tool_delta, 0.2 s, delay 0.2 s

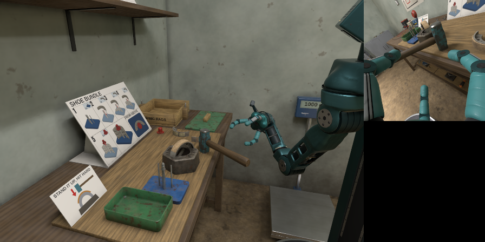R 261 410 965, -80 17 -57, -21 82 54, 99, tips 0 -58 153, 50 29 152, -50 29 153. Base. Camera 501, -1 35 94, 100 2 0

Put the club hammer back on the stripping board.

R500499499500500500499t500500499i500500500m500500499 B574500500
